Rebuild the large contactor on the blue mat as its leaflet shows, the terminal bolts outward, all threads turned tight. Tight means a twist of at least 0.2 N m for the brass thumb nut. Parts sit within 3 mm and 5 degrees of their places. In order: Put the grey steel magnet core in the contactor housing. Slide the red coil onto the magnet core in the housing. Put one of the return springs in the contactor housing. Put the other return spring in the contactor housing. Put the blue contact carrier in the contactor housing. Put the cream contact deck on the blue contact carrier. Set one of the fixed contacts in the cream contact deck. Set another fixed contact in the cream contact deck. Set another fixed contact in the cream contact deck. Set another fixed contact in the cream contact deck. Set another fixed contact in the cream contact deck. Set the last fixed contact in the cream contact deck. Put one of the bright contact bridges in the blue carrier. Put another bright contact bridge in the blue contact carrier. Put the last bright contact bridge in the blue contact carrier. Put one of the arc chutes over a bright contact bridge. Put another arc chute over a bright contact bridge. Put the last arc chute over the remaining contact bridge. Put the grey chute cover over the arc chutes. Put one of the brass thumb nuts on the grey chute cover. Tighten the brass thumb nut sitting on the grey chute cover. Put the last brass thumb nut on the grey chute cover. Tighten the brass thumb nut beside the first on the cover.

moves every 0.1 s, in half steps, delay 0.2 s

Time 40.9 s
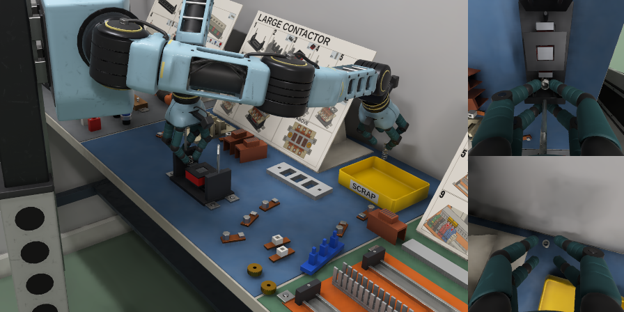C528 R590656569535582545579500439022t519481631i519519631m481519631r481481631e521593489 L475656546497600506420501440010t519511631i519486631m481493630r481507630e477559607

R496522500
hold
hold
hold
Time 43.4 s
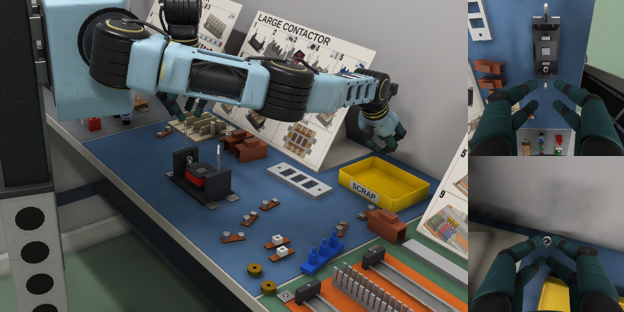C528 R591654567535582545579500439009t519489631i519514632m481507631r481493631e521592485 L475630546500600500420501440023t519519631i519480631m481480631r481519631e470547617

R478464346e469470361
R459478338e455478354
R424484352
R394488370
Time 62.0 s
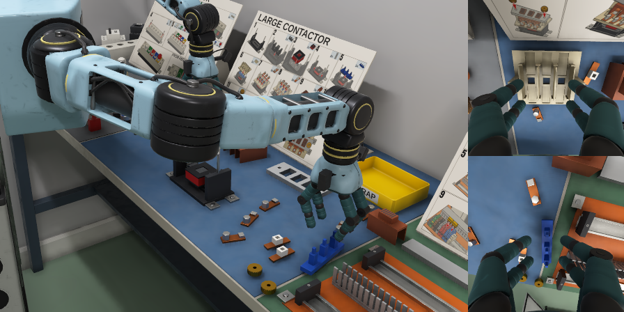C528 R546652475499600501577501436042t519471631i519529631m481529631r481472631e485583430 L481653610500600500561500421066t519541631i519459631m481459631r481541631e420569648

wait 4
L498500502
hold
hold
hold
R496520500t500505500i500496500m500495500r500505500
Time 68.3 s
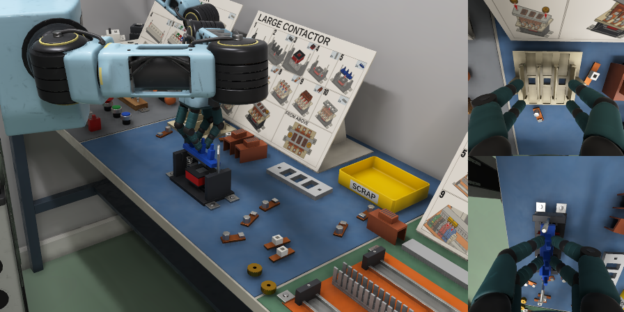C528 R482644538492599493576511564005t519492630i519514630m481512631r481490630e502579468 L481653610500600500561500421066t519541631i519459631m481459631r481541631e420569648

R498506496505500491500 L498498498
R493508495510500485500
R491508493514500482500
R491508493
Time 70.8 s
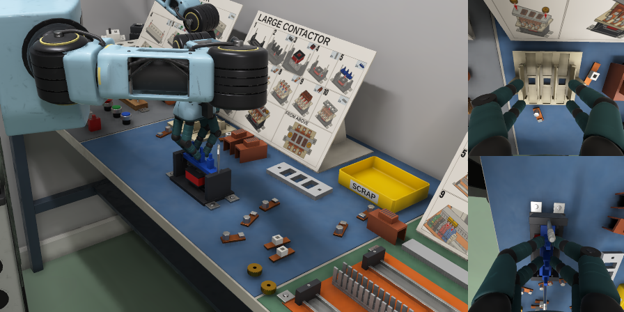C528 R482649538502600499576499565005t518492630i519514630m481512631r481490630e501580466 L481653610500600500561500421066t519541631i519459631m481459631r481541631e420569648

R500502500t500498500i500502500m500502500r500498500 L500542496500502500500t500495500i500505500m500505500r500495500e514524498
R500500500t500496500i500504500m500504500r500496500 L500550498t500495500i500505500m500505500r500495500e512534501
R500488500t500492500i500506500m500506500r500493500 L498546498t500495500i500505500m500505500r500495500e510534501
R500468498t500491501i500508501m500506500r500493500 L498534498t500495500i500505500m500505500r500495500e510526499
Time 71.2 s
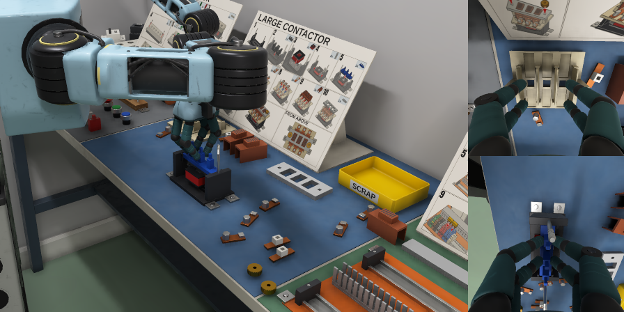C528 R482649538502600499576499565011t518489630i519516630m481514631r481487631e501581466 L481658610500600500560500420056t519535631i519464631m481464631r481536631e422572648

R500434496t500494501i500504501m500504500 L498520498t500495500i500505500m500505500r500495500e506516499
R507406491500504500500i500499501m500501500r500498500 L498508498502500500500t500495500i500505500m500505500r500495500
R533392474496516498500 L498502498t500495500i500505500m500505500r500495500
R567398452494532497500 Lt500495500i500505500m500505500r500495500
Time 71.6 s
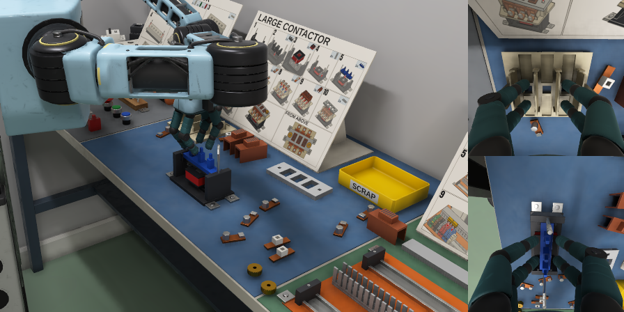C528 R482641537502600500576498565024t518482631i519522631m481519631r481481631e501577464 L481663610500600500560500420044t519529631i519469631m481469631r481531631e423575648

R600438430489546493500 Lt500495500i500505500m500505500r500495500
R623484415485556494500 Lt500501500i500505500m500505500r500495500
R636522405483562494500 Lt500502500i500505500m500505500r500495500
R641544401483564494500e484514450 Lt500499500i500501500m500501500r500499500
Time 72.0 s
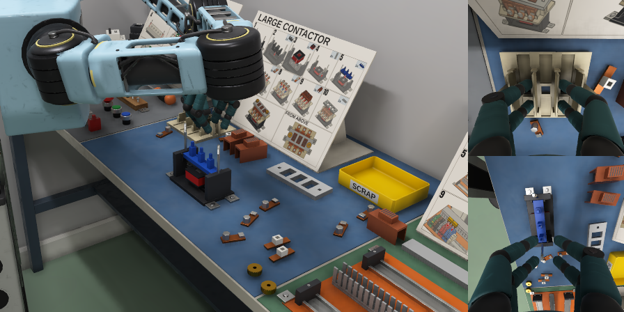C528 R495630529504600495588499548022t518481631i519519631m481519631r481481631e498573455 L481663610500600500560500420035t519525631i519474631m481474631r481526631e423575648

R643554398481566494500 Lt500488496i500515495m500515495r500485495
R645556398481566494500 L498496498t500478492i500530487m500529487r500470487
R645558398479566496500 L498482498t500473488i500539479m500539479r500461479
R645558398480566498500 L498460496t500474489m500538480r500462480
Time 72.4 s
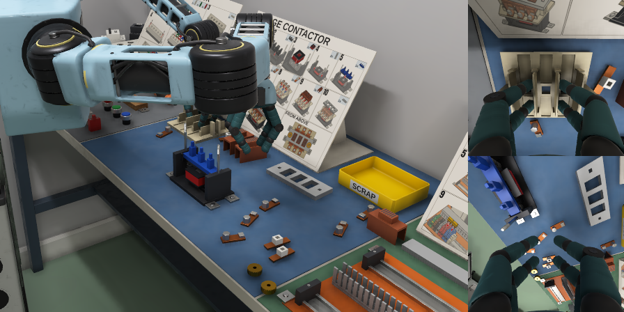C528 R517637514502599485599501516022t518481631i519519631m481519631r481481631e496575449 L481663610500600500560500420032t519523630i519476631m481476631r481524631e423575648

R643558398480566500500 L499422488r500463481
R639558401482562500500 L501388472t500475490
R621564413484554500500 L501366443
R596570428488542499500 L504364411e527442473
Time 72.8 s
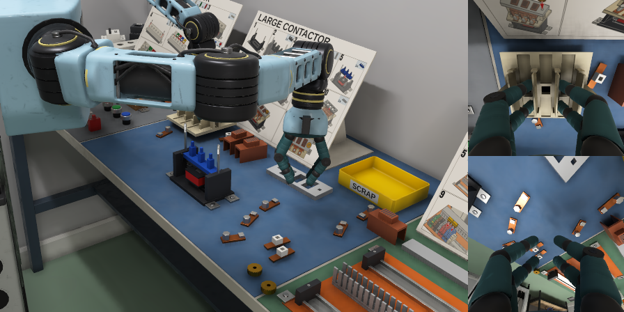C528 R540646499493597475598502480022t518481631i519519631m481519631r481481631e498579452 L481654609500600500560500420030t519523630i519476631m481477631r481523630e421572648

R563568452492528499500 L505382376e555440453
R535558472 L504404350e577442434
R514540486498508496500 L504428332e591450419
L505442322e597456404
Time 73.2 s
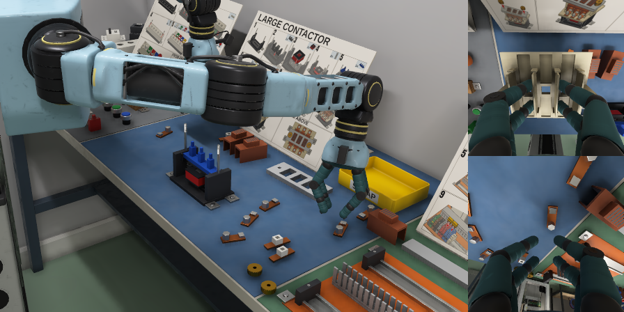C528 R552656490487595472593502462022t518481631i519519631m481519631r481481631e500585459 L482635593500600501560500420030t519523630i519476631m481477631r481523630e427563643

L505452318e596464392
L504456316e591470381
L504458316e583476371
L505462320e573482366
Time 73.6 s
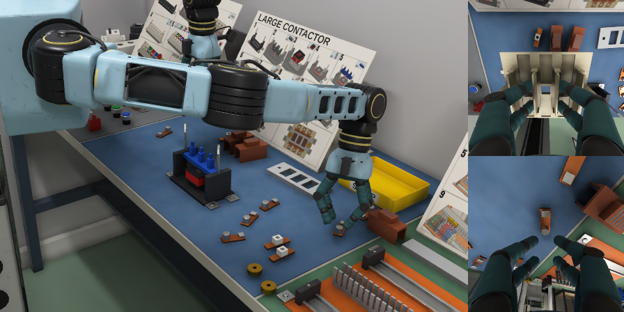C528 R553659489488595472592500461022t518481631i519519631m481519631r481481631e500586460 L484626566500600501560501420030t519523630i519476631m481477631r481523630e441556627

L503484341e560494376
L501510371e546508396
L498532416e532518430
L499538454e522520461
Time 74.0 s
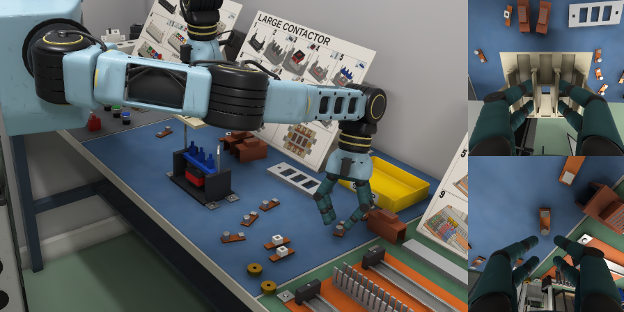C528 R553659489488595472592500461022t518481631i519519631m481519631r481481631e500586459 L485623540500600502560502420030t519523630i519476631m481477631r481523630e452554607

L498530480e512516482
L497518494e505508493
hold
hold
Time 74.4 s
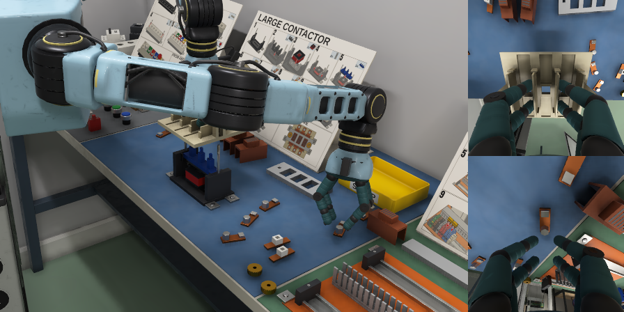C528 R553659489488595472592500461022t518481631i519519631m481519631r481481631e500586460 L485628534500600501560501420030t519523630i519476631m481477631r481523630e454556602

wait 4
R496496502 L496498500
hold
hold
R496496502 L498500500
L498506500500500502500
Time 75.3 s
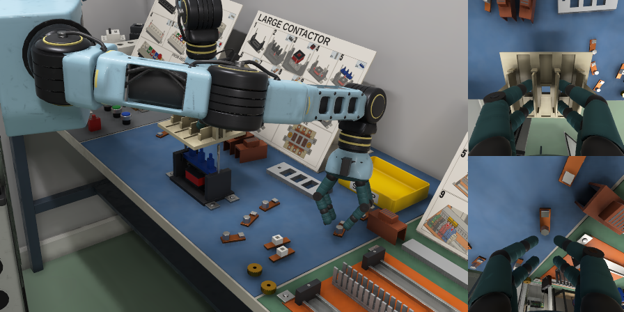C528 R553658489488595472592500461022t518481631i519519631m481519631r481481631e500586460 L485629534500600500560500420030t519523630i519476631m481477631r481523630e454556602

L500510500500502502500
R496498500 L498512500
L498512500
L498512500
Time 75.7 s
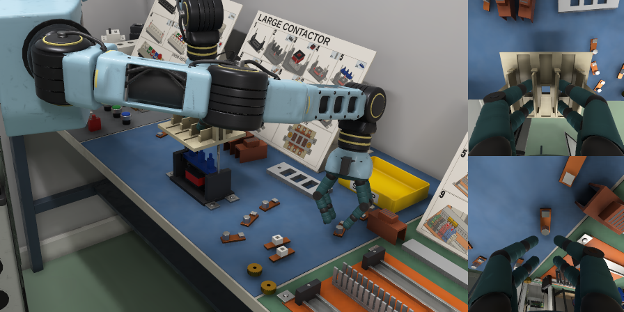C528 R553658490488595472592500461022t518481631i519519631m481519631r481481631e500586460 L485630534499600501560501420030t519523630i519476631m481477631r481523630e455557601

L496512500
L498514500
L498514500
L498516500
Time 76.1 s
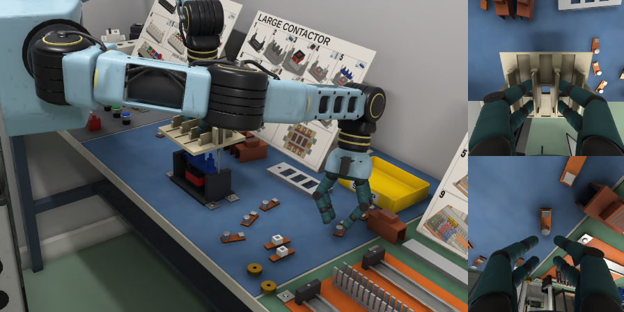C528 R553658489488595472592500461022t518481631i519519631m481519631r481481631e500586459 L485632534499600501559501420030t519523630i519476631m481477631r481523630e455558601

L498514500
L498514500
L498514500
L498516500
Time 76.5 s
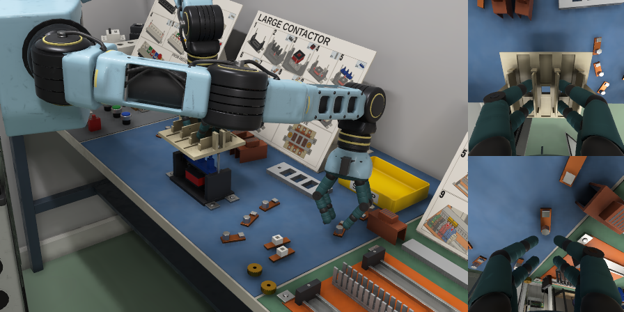C528 R553658489488595472592500461022t518481631i519519631m481519631r481481631e500586459 L485635534499600501559501420030t519523630i519476631m481476631r481523630e455559601

L498516500
L498516500
L498498500
hold
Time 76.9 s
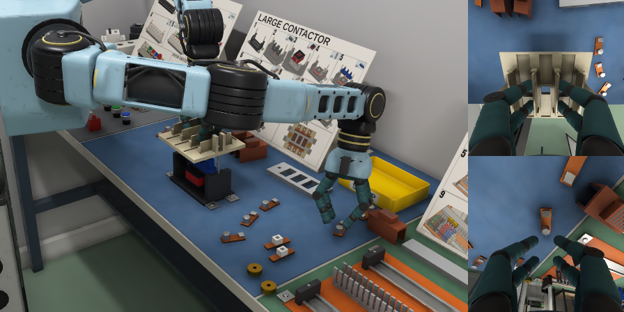C528 R552658489488595472592500461022t518481631i519519631m481519631r481481631e500586459 L485636534499600501559501420030t519523630i519476631m481477631r481523630e456560601

hold
hold
hold
hold
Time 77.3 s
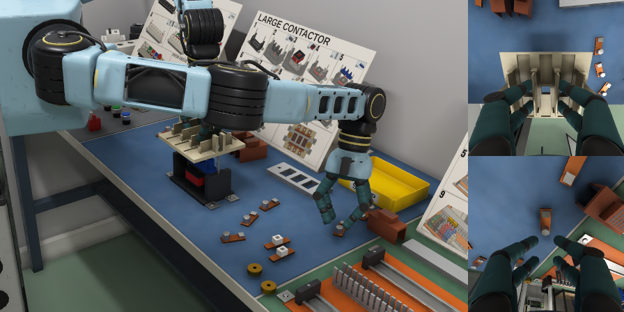C528 R553658489488595472592500461022t518481631i519519631m481519631r481481631e500586459 L485636534499600501559501420030t519523630i519476631m481477631r481523630e456560601

hold
L498498500
L498496500
hold
L498496500502500500500
L498500502
L498506500
L498510500
L498512500
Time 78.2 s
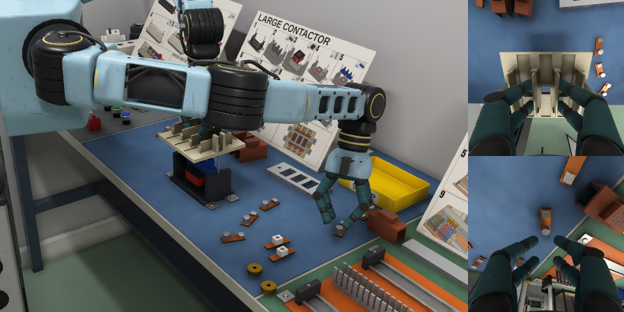C528 R553658489488595472592500461022t518481631i519519631m481519631r481481631e500586459 L485636534499600502559502420030t519523630i519476631m481476631r481523630e456559600

L498516500
L498522500
L498498500
hold
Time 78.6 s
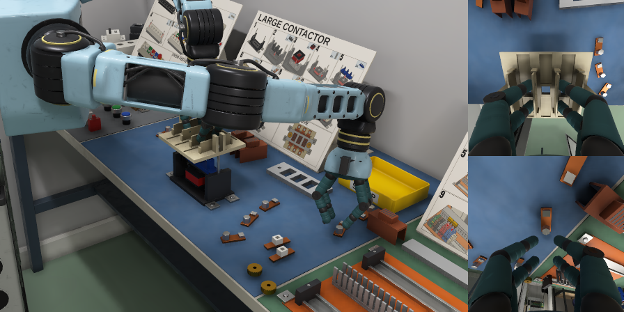C528 R552658489488595472592500461022t518481631i519519631m481519631r481481631e500586459 L485636534499600501559502420030t519522630i519476631m481476630r481523630e456560600

hold
hold
hold
L498500500
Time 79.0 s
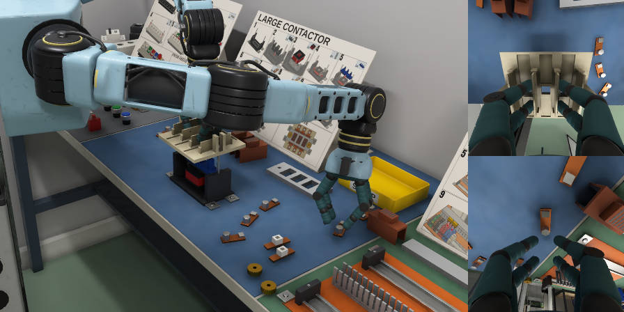C528 R553658489488595472592500461022t518481631i519519631m481519631r481481631e500586460 L485636534499600502559502420030t519522630i519476631m481476631r481523630e456560600

hold
L498496502
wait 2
L498500500
L498504500
L498508500
L498512500
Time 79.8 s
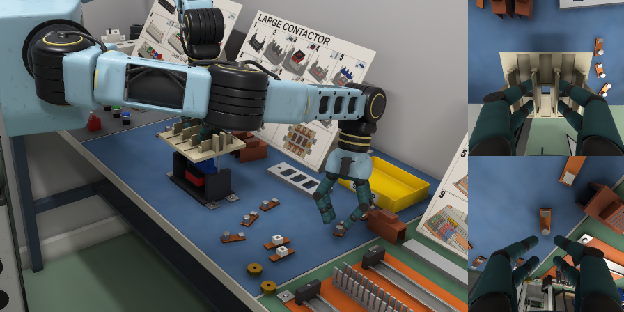C528 R553658489488595472592500461022t518481631i519519631m481519631r481481631e500586459 L485636534499600502559502420030t519522630i519476631m481476631r481523630e456560600

L498516500
L498520500
L498498500
hold
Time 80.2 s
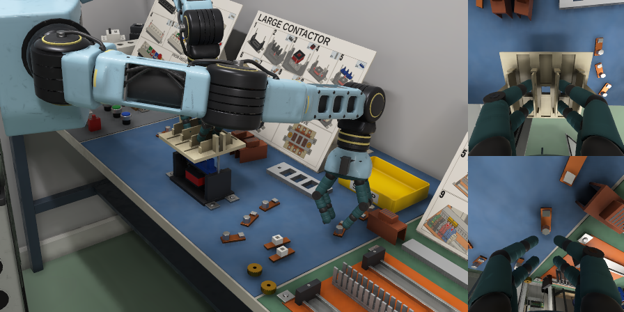C528 R552658489488595472592500461022t518481631i519519631m481519631r481481631e500586460 L485636534499600502559502420030t519522630i519476631m481476631r481523630e456560600

hold
hold
hold
hold
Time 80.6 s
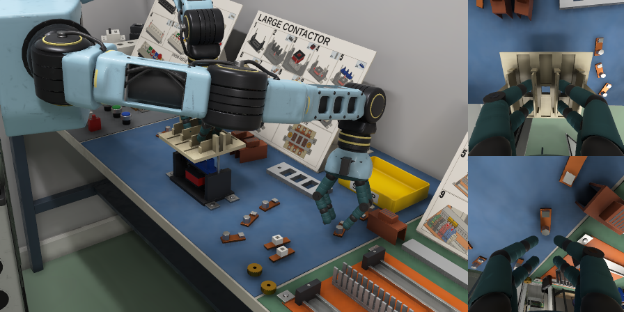C528 R553658490488595472592500461022t518481631i519519631m481519631r481481631e500586460 L485636534499600502559502420030t519522630i519476631m481476631r481523630e456560601

hold
L496498502
L496500502
L496502502
L496504502
L496506502
L496508502
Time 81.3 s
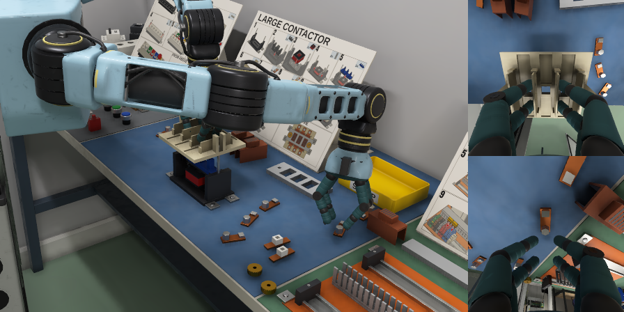C528 R553658489488595472592500461022t518481631i519519631m481519631r481481631e500586459 L485636534499600502559502420030t519522630i519476631m481476631r481523630e456560601

L496510502
L496512500
L496514500
L496514500
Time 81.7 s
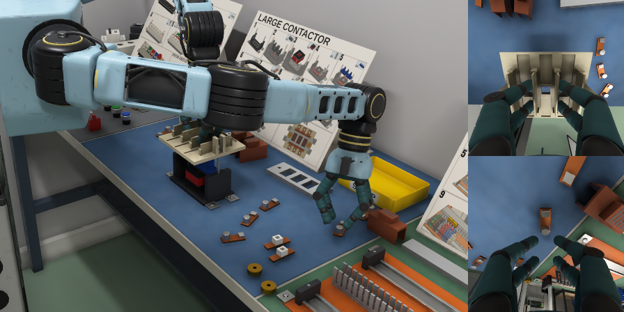C528 R553658489488595472592500461022t518481631i519519631m481519631r481481631e500586459 L485637534499600502559502420030t519522630i519476631m481477631r481523630e456560601

L496514502
L496514502
L498514502
L498514500
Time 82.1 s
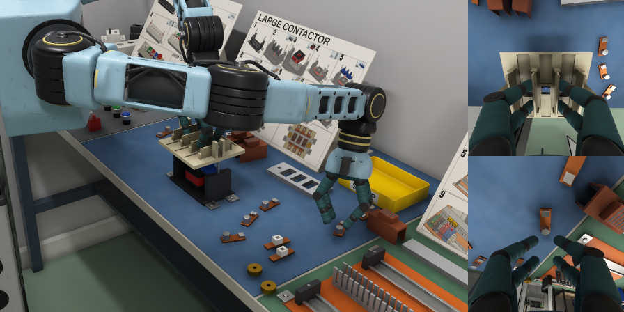C528 R553658489488595472592500461022t518481631i519519631m481519631r481481631e500586459 L485640534499600502559502420030t519523630i519476631m481477631r481523630e456561600

L498514500
L496514500
L496514502
L496514502
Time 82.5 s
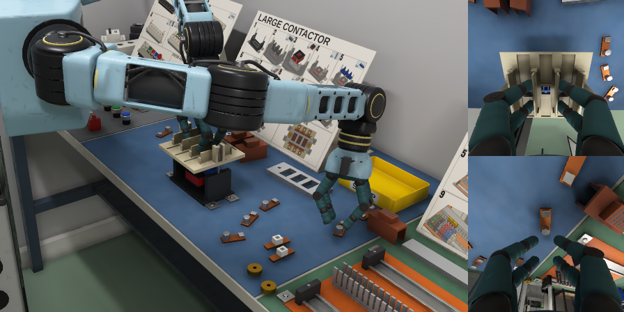C528 R553658489488595472592500461022t518481631i519519631m481519631r481481631e500586459 L485642534499600502559502420030t519523630i519476631m481477631r481523630e457563600

L498514502
L498514500
L498514500
L496514500
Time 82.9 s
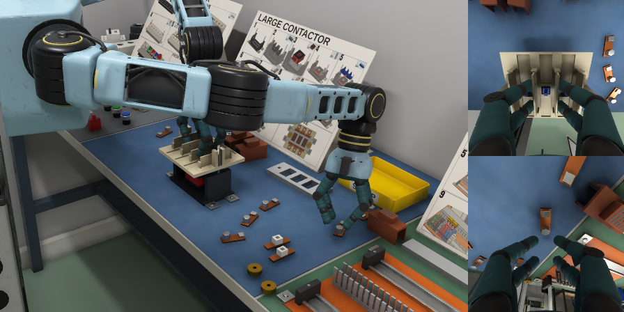C528 R553658489488595472592500461022t518481631i519519631m481519631r481481631e500586459 L485645534499600502559502420030t519523630i519476631m481477631r481523630e457564600

L496510502
L496506502
hold
hold
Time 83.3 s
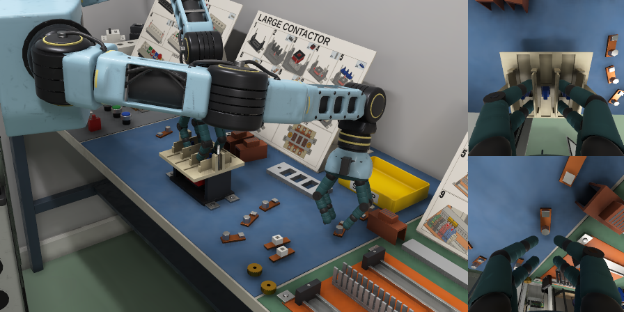C528 R553658489488595472592500461022t518481631i519519631m481519631r481481631e500586459 L485647534499600502559502420030t519522630i519476631m481477631r481523630e458565600

R496512502e501500512 Le504496496
R496524502
R496530502
R496528502
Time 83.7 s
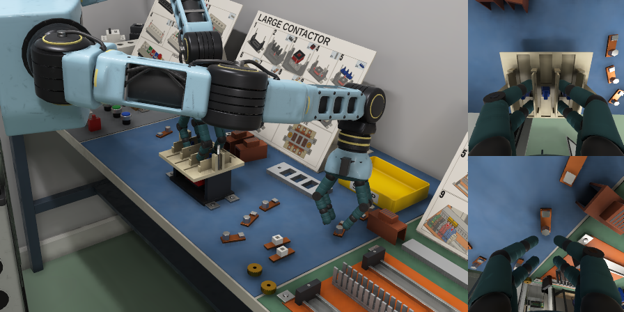C528 R552660490488595472592500461022t518481631i519519631m481519631r481481631e500586460 L485647534499600501559502420030t519522630i519476631m481476631r481523630e458564599

R496518502
hold
R498502500
hold
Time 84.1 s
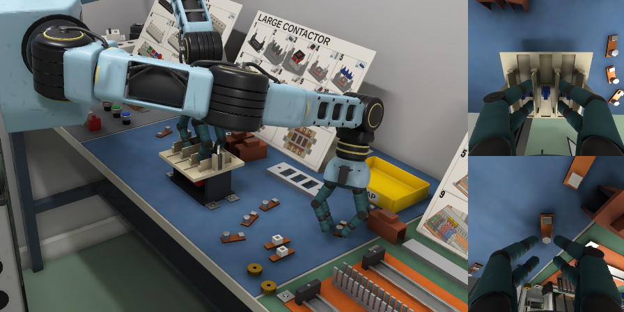C528 R552664490488595472592500461022t518481631i519519631m481519631r481481631e500587461 L485647534499600501559502420030t519522630i519476631m481477631r481523630e458564599

hold
hold
L498498502
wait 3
Rt500503500i500496500m500496500r500503500 L496500500t500478492i500533485m500533485r500468485
R496500500t500505500i500495500m500495500r500504500 L496502500t500491498i500515496m500515496r500486496
Ri500495500m500495500r500504500 Lt500501500i500499500m500499500r500501500
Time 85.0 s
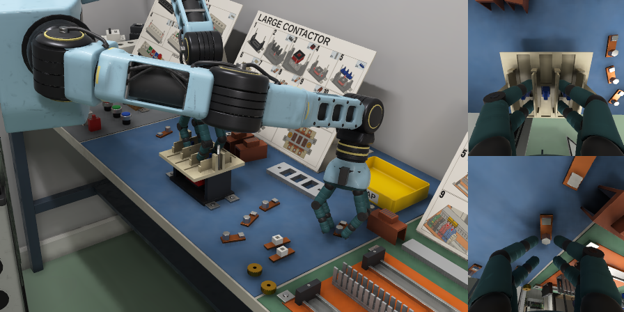C528 R552664490488595472592500461021t518482631i519519631m481518631r481482631e500587461 L485647534499600502559502420030t519523630i519476631m481476631r481523630e458564599

Rt500505500i500495500m500495500r500504500 L498500500t500502500i500498500m500498500r500502500
Ri500496500m500496500r500504500 L498488500
Rt500503499i500495498m500495498r500504499 L498468500
Rt500509496i500485493m500486494r500513494 L496432502500502500500
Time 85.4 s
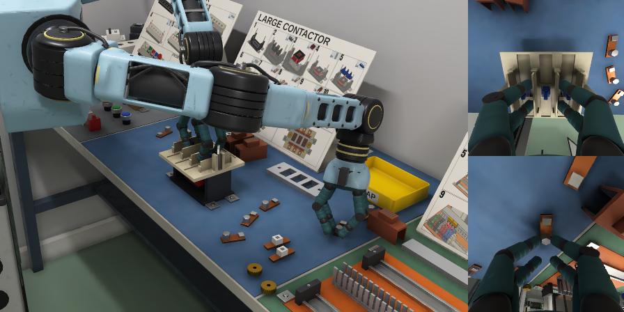C528 R552664490488595472592500461011t518487631i519514631m481513631r481486631e500588461 L485647534499600502559502420035t519525630i519474631m481474631r481525630e458564599

R498496500t500515493i500477488m500479489r500520490 L493402511500510502500
R496482500t500512494i500480490m500485492r500515492 L486392536498540504500t500501500m500499500r500501500
R490464503500502500500i500481491m500489494r500512494 L476404565495574509500i500499500
R469440512500506498500t500511495i500482492m500490495r500511495 L469446592495604511500t500502501r500502501
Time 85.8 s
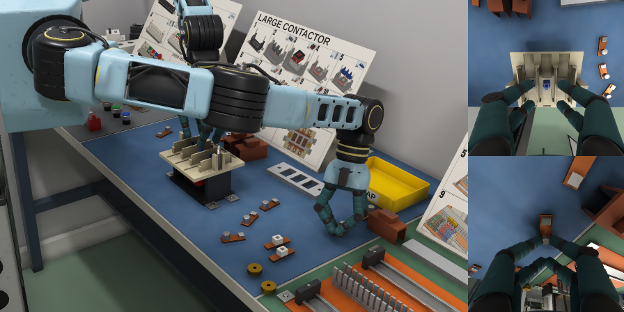C528 R552664490488595472592500461007t518489630i519512630m481505628r481493628e500587461 L484634536498600502555502416036t519525630i519473631m481474631r481525630e456558603

R442420523500512496500 L464490607496622515500
R407414535501518494500t500512495i500481491m500489494 L461528613500630514500
R378414545501524494500 L459548614502634516500e469540578
R359420549501526494500 L459558614504634516500e466536572
